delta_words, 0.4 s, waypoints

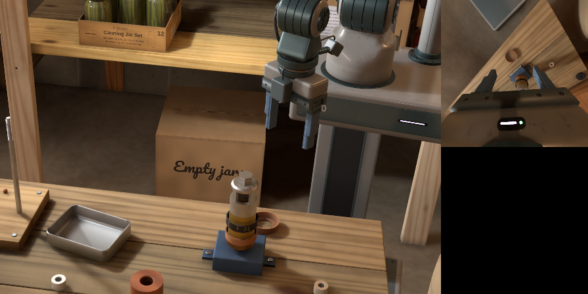R 156 663 1140, 0 100 0, 68 0 -73, 80. Base. Camera 879, 3 52 85, 100 -5 0

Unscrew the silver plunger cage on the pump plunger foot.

R left 20 up 17 near 24 cw 44 B500500500
